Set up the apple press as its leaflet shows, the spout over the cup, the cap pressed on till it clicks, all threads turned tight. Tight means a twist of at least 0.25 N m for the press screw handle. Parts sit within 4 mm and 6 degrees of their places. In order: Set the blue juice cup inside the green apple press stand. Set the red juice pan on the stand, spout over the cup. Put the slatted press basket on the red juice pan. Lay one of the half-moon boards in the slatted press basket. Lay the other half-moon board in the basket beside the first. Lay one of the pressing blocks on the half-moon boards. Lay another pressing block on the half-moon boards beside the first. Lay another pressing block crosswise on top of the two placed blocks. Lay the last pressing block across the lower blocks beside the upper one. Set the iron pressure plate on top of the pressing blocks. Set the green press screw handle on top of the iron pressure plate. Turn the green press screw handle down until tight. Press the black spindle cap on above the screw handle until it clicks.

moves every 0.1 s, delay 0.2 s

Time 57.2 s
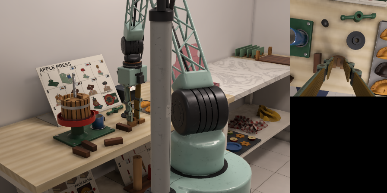C518 R481663667500600500567500574033e501475613

hold
hold
R500499500
R500493500
R499484500
R494469499
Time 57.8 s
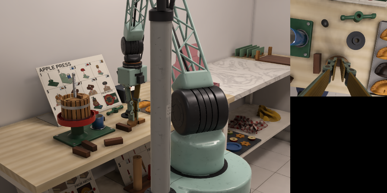C518 R481661667500600500567500574013e501474612

R487457497
R477449496
R469449495
R462452493
R457455491
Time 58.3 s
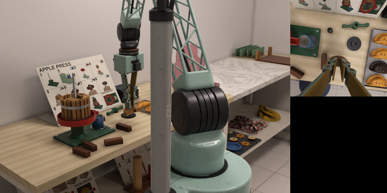C518 R474642666500600501568499574013e502463595

R453460490
R451462489
R449466487
R447469486
R445472484
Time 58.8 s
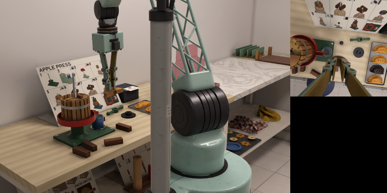C518 R450618660501600501568499574013e495457581

R445476481
R445481477
R448486474
R458495471
R472504470
